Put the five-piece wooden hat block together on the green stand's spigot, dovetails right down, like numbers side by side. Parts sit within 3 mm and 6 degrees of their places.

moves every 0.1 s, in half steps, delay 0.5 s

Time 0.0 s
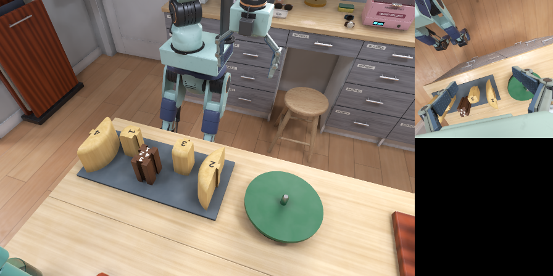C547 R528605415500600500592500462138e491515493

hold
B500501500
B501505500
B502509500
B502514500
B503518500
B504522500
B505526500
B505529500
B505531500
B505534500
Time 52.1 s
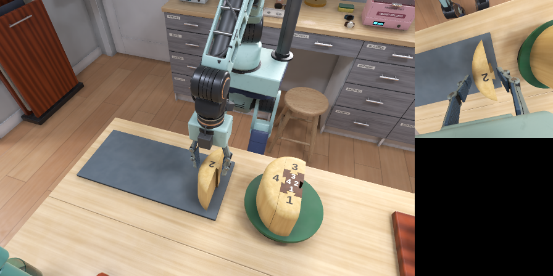C547 R502649363500600500594500467072e530528429

R500500500500500500490
R500500500500500500490
R500500500500500500490
hold
hold
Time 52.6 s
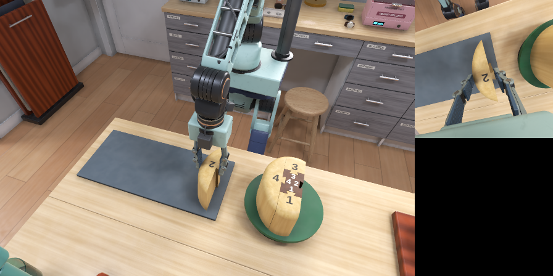C547 R502649363500600500594500467054e530528429

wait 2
R502486499
R502468499500498500500
R504438499498492501500
R509412496498484501500
R520392492500470500500
R532386487500454500500
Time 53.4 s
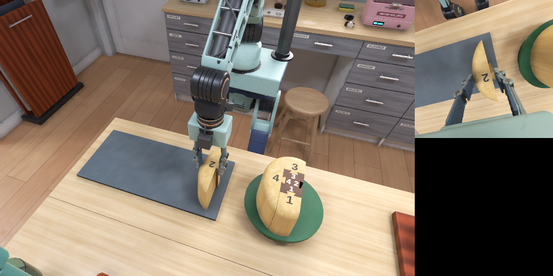C547 R502649363500600500594500467054e530528429

R546386479500434500500
R557394475500418500500
R564410472500410500500
R566426471500404500500
R567442469498402501500
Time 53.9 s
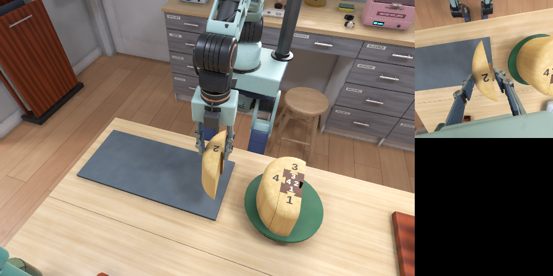C547 R505628361500600500599500484054e531523437

R569452468500400500500
R568462471500402500500
R570470470499400498500
R569478468499398498500
R569486468498398501500
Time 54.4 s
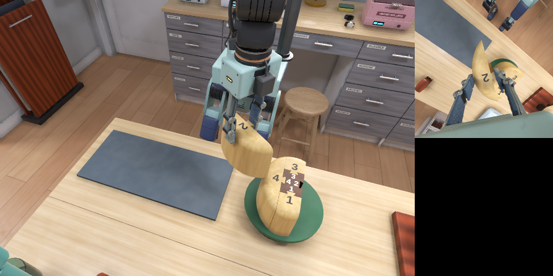C547 R522603354500600500578500562054e533521441

R569494468498400501500
R570502470500400500500
R569516468500400500500e518528460
R565530469500406500500e520528464
R558546477500418500500
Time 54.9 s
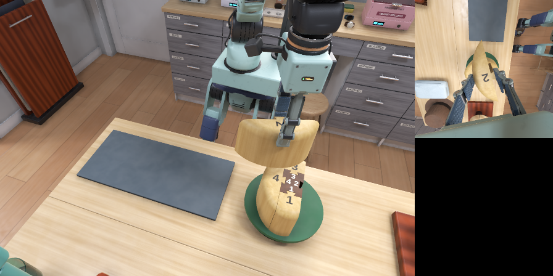C547 R541594345500600500494500600054e534524434

R542558481500436500500
R523550488499462498500
R509534496499484498500
R501514502
hold
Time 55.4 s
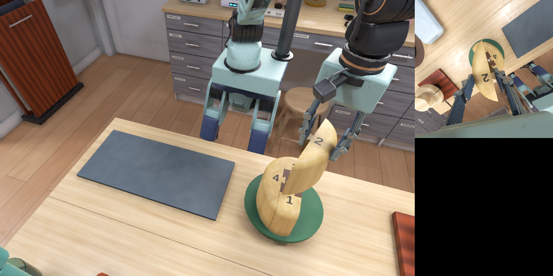C547 R560599337499600500417499555054e538532424

hold
hold
hold
R503504501500502500500
R503510503
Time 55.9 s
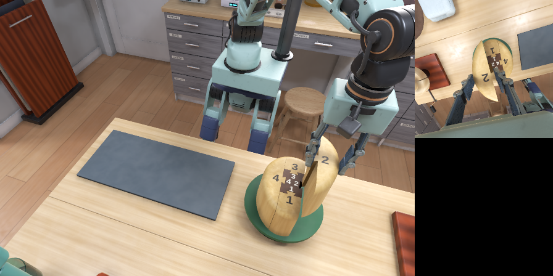C547 R564609335500600500406500534054e539535420

R503512503
R501510502
R498512501
R496516501
R496518501
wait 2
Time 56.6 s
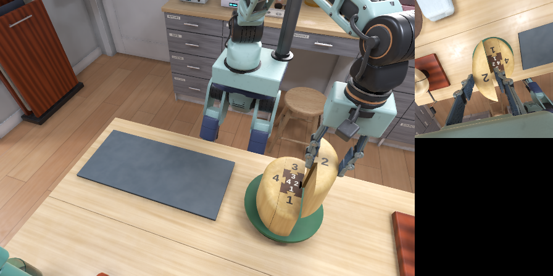C547 R565612335500600499406500535054e539535420

R497508499
R497498499
R497490499
R500480500
hold
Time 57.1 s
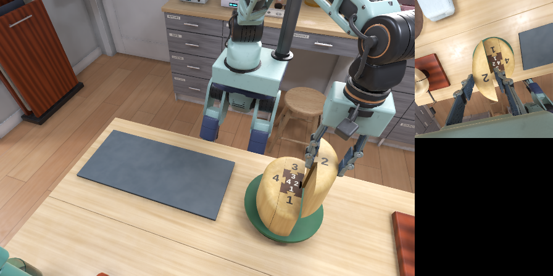C547 R565612336500600498406500534054e539534421

hold
hold
R498496501
hold
hold
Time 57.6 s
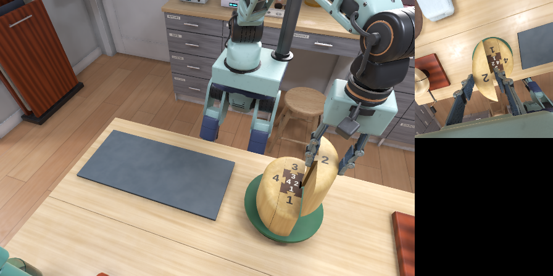C547 R565610335500600500406500535054e539535420

R500504500
R500510500502500499500
R500512500
R500510500
R498512501
R496514501
